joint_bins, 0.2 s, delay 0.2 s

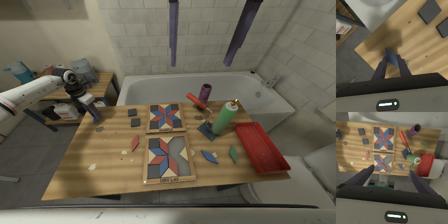R joints 136 19 -107 81 -47 98 -123, 432 -84 430, 0 0 -100, 0 -100 0, 128. L joints 70 49 -76 62 -101 82 -13, 553 418 49, 1 0 -100, -43 -90 -1, 36. Torso joints 379. Base. Head 0 50. Camera 147 0 563, 64 0 -77, 0 -100 0

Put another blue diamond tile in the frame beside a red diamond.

128 128 128 128 128 128 128 255 133 128 120 159 130 131 155 63 128 128 128 128 128 128
